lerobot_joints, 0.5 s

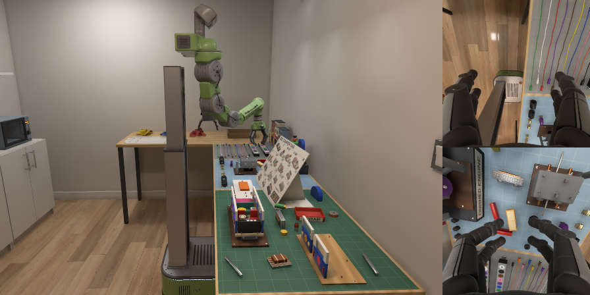R joints -49 9 36 62 129 132 -11, 408 161 973, 6 1 -100, -98 -19 -6, 41, tips 18 -28 147, 18 28 146, -18 28 147, -18 -28 146. L joints 92 -22 57 82 69 -159 158, 68 549 1005, 0 0 -100, 100 1 0, 126, tips 18 74 147, 18 -74 147, -18 -74 147, -18 74 147. Torso joints 841. Base. Camera 89 -1736 1407, 4 97 -24, 100 -4 0
{"right_j1.pos": -48.8, "right_j2.pos": 8.7, "right_j3.pos": 36.3, "right_j4.pos": 62.4, "right_j5.pos": 129.1, "right_j6.pos": 131.9, "right_j7.pos": -11.1, "right_grip.pos": 32, "right_thumb_x.pos": 18.3, "right_thumb_y.pos": -28.3, "right_thumb_z.pos": 146.8, "right_index_x.pos": 18.4, "right_index_y.pos": 28.5, "right_index_z.pos": 146.5, "right_middle_x.pos": -18.4, "right_middle_y.pos": 28.5, "right_middle_z.pos": 146.5, "right_ring_x.pos": -18.4, "right_ring_y.pos": -28.1, "right_ring_z.pos": 146.3, "left_j1.pos": 92.2, "left_j2.pos": -22.3, "left_j3.pos": 57.1, "left_j4.pos": 81.6, "left_j5.pos": 69.4, "left_j6.pos": -158.6, "left_j7.pos": 158.0, "left_grip.pos": 100, "left_thumb_x.pos": 18.4, "left_thumb_y.pos": 74.0, "left_thumb_z.pos": 146.6, "left_index_x.pos": 18.4, "left_index_y.pos": -74.1, "left_index_z.pos": 146.5, "left_middle_x.pos": -18.4, "left_middle_y.pos": -74.1, "left_middle_z.pos": 146.5, "left_ring_x.pos": -18.4, "left_ring_y.pos": 74.1, "left_ring_z.pos": 146.5, "t1.pos": 840.9, "forward.pos": 0.0, "left.pos": 0.0, "turn_left.pos": 0.0}

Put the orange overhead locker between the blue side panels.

{"right_j1.pos": -50.0, "right_j2.pos": 20.6, "right_j3.pos": 16.7, "right_j4.pos": 52.9, "right_j5.pos": 144.7, "right_j6.pos": 101.5, "right_j7.pos": 2.4, "right_grip.pos": 33, "right_thumb_x.pos": 18.3, "right_thumb_y.pos": -28.3, "right_thumb_z.pos": 146.8, "right_index_x.pos": 18.4, "right_index_y.pos": 28.9, "right_index_z.pos": 146.4, "right_middle_x.pos": -18.4, "right_middle_y.pos": 28.2, "right_middle_z.pos": 146.5, "right_ring_x.pos": -18.4, "right_ring_y.pos": -28.2, "right_ring_z.pos": 146.2, "left_j1.pos": 92.2, "left_j2.pos": -22.4, "left_j3.pos": 57.2, "left_j4.pos": 81.6, "left_j5.pos": 69.5, "left_j6.pos": -158.7, "left_j7.pos": 158.0, "left_grip.pos": 100, "left_thumb_x.pos": 18.4, "left_thumb_y.pos": 74.0, "left_thumb_z.pos": 146.6, "left_index_x.pos": 18.4, "left_index_y.pos": -74.1, "left_index_z.pos": 146.5, "left_middle_x.pos": -18.4, "left_middle_y.pos": -74.1, "left_middle_z.pos": 146.5, "left_ring_x.pos": -18.4, "left_ring_y.pos": 74.1, "left_ring_z.pos": 146.5, "t1.pos": 841.0, "forward.pos": 0.0, "left.pos": -0.2, "turn_left.pos": 0.0}
